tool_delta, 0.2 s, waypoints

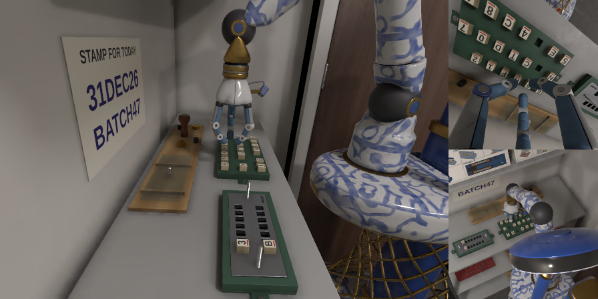R 29 228 593, -1 100 -1, 1 -1 -100, 23, tips 0 -20 147, 17 10 147, -17 10 147. Base. Camera 307, 2 40 91, 100 -5 0

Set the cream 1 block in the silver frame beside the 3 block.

R492451507501500500501t500500500i500500500m500500500 B500500500
